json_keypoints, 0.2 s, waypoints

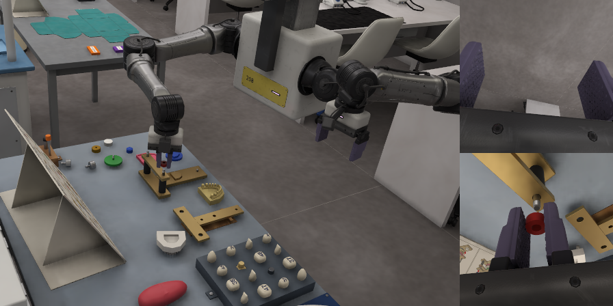R 528 47 125, 1 2 -100, -76 64 0, 18. L 333 474 346, 0 0 -100, 0 -100 0, 94. Base. Camera 1318 1039 948, -63 -58 -52, -73 67 13
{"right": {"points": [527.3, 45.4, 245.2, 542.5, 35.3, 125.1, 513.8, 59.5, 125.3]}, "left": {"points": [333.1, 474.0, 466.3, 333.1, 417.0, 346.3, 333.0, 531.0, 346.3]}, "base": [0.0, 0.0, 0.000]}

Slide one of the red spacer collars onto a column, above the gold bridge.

{"right": {"points": [526.2, 44.9, 219.6, 534.7, 40.4, 99.6, 519.4, 53.3, 99.7]}, "left": {"points": [332.9, 474.0, 466.0, 332.9, 417.0, 346.0, 332.8, 531.0, 346.0]}, "base": [-0.1, -0.3, 0.001]}
